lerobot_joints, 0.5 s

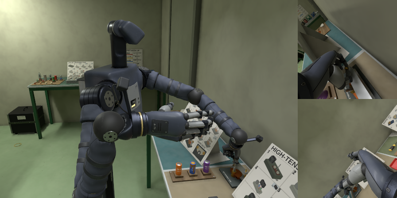R joints 13 36 44 129 91 -77 74, 424 -316 510, 32 95 -4, 95 -32 -2, 96, tips 15 -12 123, 21 106 124, 4 106 125, -13 107 122, -28 104 102. L joints 73 9 -103 49 66 -94 155, 617 173 54, 12 -4 -99, 28 -96 7, 5, tips 17 -32 107, 18 -59 108, 6 -44 67, -10 -42 60, -21 -41 54. Torso joints 838. Base. Camera 489 -832 711, -32 89 -32, 94 33 0
{"right_j1.pos": 12.7, "right_j2.pos": 35.9, "right_j3.pos": 44.4, "right_j4.pos": 129.5, "right_j5.pos": 90.9, "right_j6.pos": -77.3, "right_j7.pos": 74.3, "right_grip.pos": 100, "right_thumb_x.pos": 14.9, "right_thumb_y.pos": -12.0, "right_thumb_z.pos": 123.1, "right_index_x.pos": 21.1, "right_index_y.pos": 105.6, "right_index_z.pos": 124.2, "right_middle_x.pos": 3.9, "right_middle_y.pos": 106.3, "right_middle_z.pos": 125.3, "right_ring_x.pos": -12.5, "right_ring_y.pos": 106.7, "right_ring_z.pos": 121.6, "right_little_x.pos": -28.1, "right_little_y.pos": 104.4, "right_little_z.pos": 102.2, "left_j1.pos": 73.4, "left_j2.pos": 9.0, "left_j3.pos": -102.6, "left_j4.pos": 49.2, "left_j5.pos": 66.4, "left_j6.pos": -94.4, "left_j7.pos": 154.6, "left_grip.pos": 5, "left_thumb_x.pos": 17.5, "left_thumb_y.pos": -31.9, "left_thumb_z.pos": 107.0, "left_index_x.pos": 18.5, "left_index_y.pos": -59.2, "left_index_z.pos": 108.0, "left_middle_x.pos": 6.2, "left_middle_y.pos": -44.4, "left_middle_z.pos": 66.6, "left_ring_x.pos": -10.2, "left_ring_y.pos": -41.7, "left_ring_z.pos": 59.6, "left_little_x.pos": -21.3, "left_little_y.pos": -40.7, "left_little_z.pos": 53.9, "t1.pos": 837.7, "forward.pos": 0.0, "left.pos": 0.0, "turn_left.pos": 0.0}

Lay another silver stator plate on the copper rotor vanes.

{"right_j1.pos": 12.7, "right_j2.pos": 35.9, "right_j3.pos": 44.5, "right_j4.pos": 129.6, "right_j5.pos": 90.9, "right_j6.pos": -77.3, "right_j7.pos": 74.4, "right_grip.pos": 100, "right_thumb_x.pos": 14.9, "right_thumb_y.pos": -12.0, "right_thumb_z.pos": 123.1, "right_index_x.pos": 21.1, "right_index_y.pos": 105.6, "right_index_z.pos": 124.2, "right_middle_x.pos": 3.9, "right_middle_y.pos": 106.3, "right_middle_z.pos": 125.3, "right_ring_x.pos": -12.6, "right_ring_y.pos": 106.7, "right_ring_z.pos": 121.6, "right_little_x.pos": -28.2, "right_little_y.pos": 104.3, "right_little_z.pos": 102.2, "left_j1.pos": 71.9, "left_j2.pos": 6.8, "left_j3.pos": -104.6, "left_j4.pos": 44.5, "left_j5.pos": 68.3, "left_j6.pos": -91.8, "left_j7.pos": 154.5, "left_grip.pos": 1, "left_thumb_x.pos": 17.0, "left_thumb_y.pos": -34.2, "left_thumb_z.pos": 105.9, "left_index_x.pos": 18.8, "left_index_y.pos": -56.3, "left_index_z.pos": 106.5, "left_middle_x.pos": 6.2, "left_middle_y.pos": -44.4, "left_middle_z.pos": 66.3, "left_ring_x.pos": -10.3, "left_ring_y.pos": -41.7, "left_ring_z.pos": 59.5, "left_little_x.pos": -21.2, "left_little_y.pos": -40.9, "left_little_z.pos": 53.6, "t1.pos": 837.6, "forward.pos": 0.0, "left.pos": 0.0, "turn_left.pos": 0.0}
